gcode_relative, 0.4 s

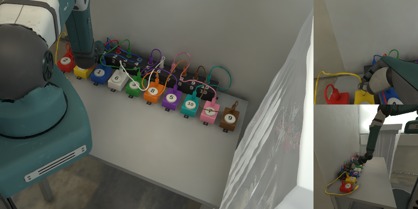R 435 519 812, -9 71 -70, 99 13 1, 0, tips 16 39 125, 17 55 126, 6 44 67. Base. Camera -12 -411 1653, 46 48 -75, 79 -60 9

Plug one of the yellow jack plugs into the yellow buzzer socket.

G91 G1 X-0.1 Y-0.7 Z-13.7
M100 (middle) 0.0 0.1 -2.4
